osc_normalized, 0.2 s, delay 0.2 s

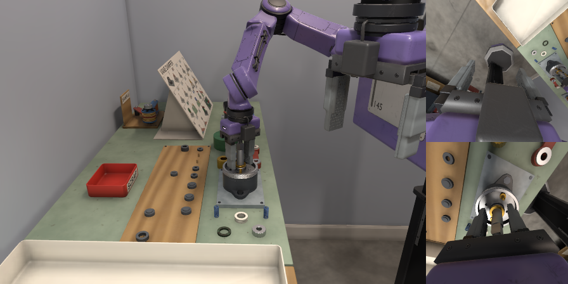R 443 -153 79, 0 0 -100, -93 -37 0, 45. L 374 282 333, 0 0 -100, 38 -92 0, 94. Base. Camera 616 648 500, -11 -91 -41, -99 14 -3

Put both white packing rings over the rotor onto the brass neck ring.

[0.002, 0.001, 0.079, 0.000, 0.000, 0.000, 0.05, 0.000, 0.000, 0.000, 0.000, 0.000, 0.000, -1.00, 0.000, 0.000, 0.000]
